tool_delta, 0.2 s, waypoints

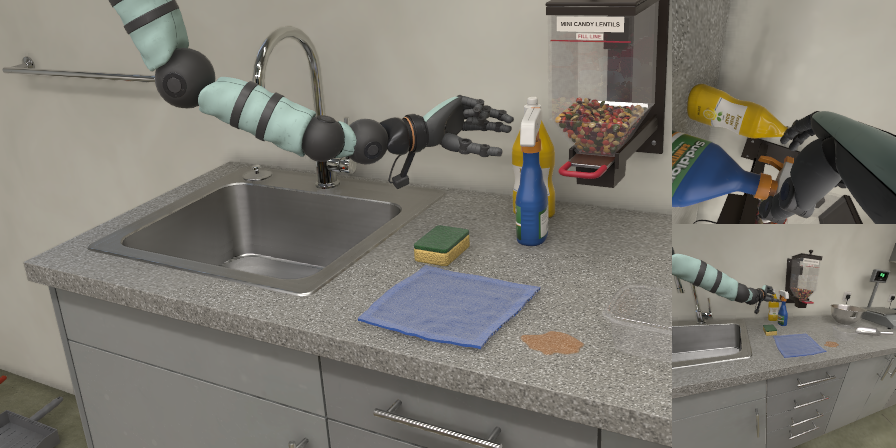R 238 459 1462, 93 19 -31, 34 -22 91, 78, tips 15 0 124, 25 93 125, 5 93 125, -11 40 66, -27 37 59. Base. Camera 1551, -4 38 93, 100 10 0

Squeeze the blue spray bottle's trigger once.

R503503521500501500499t500500500i500499500m500500500r500500500l500500500
